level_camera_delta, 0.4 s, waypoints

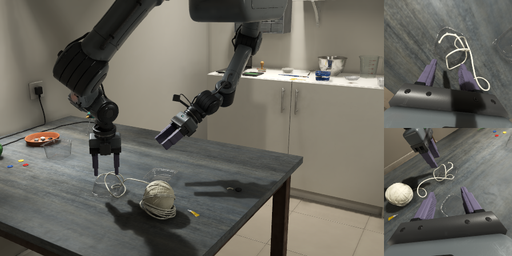R -107 452 1345, -76 57 -32, -39 0 92, 60. L -281 503 1223, -7 99 14, 98 4 20, 53. Base. Camera 592, 0 29 96, 100 2 0

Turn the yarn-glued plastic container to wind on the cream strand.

R500500501500500500500 L511537472535456504464
